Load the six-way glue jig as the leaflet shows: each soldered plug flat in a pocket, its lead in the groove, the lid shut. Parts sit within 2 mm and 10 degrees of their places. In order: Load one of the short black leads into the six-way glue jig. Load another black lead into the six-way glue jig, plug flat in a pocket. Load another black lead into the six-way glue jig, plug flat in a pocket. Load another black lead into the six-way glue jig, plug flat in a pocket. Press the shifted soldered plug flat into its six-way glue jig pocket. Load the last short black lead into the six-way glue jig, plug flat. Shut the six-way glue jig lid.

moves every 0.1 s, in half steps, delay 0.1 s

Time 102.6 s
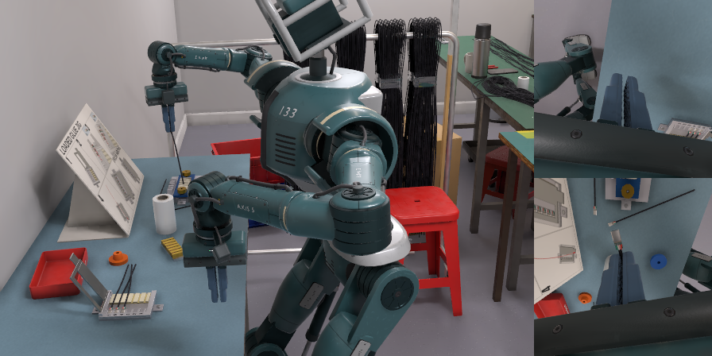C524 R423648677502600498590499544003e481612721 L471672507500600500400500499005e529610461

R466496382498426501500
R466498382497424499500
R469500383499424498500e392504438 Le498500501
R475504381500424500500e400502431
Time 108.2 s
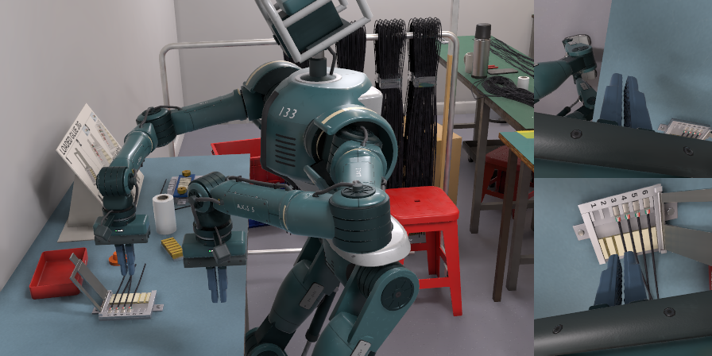C524 R416687558500600500400500499005e426628632 L471672507500600500400500499005e529609461

R505494565500518500500
R505488598500526500500
R509486615500532500500
R509484624500534500500
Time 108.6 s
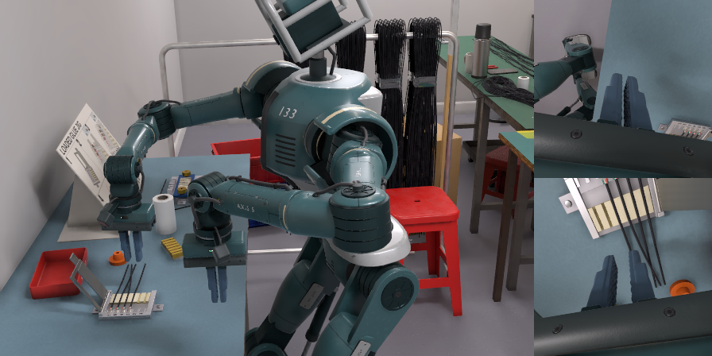C524 R417685577499600500401500516015e424627652 L471672507500600500400500499005e529609461

R510482626501534497500
R509480627501534497500
R509478627502532499500
R509474627502532499500
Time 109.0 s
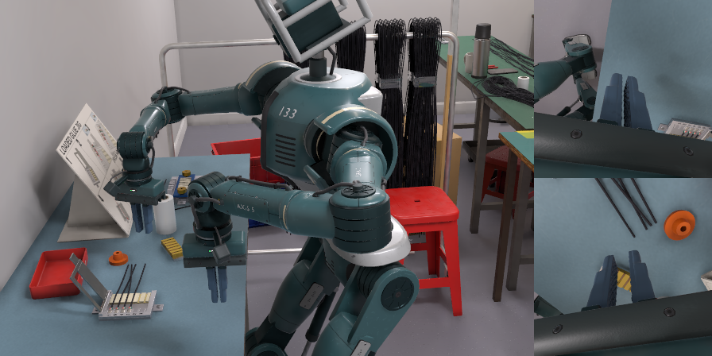C524 R418680604500600499408500540015e431625678 L471672507500600500400500499005e529609461

R508472625502532499500
R508474625502530499500
R508476625502530499500
R508486625502532499500
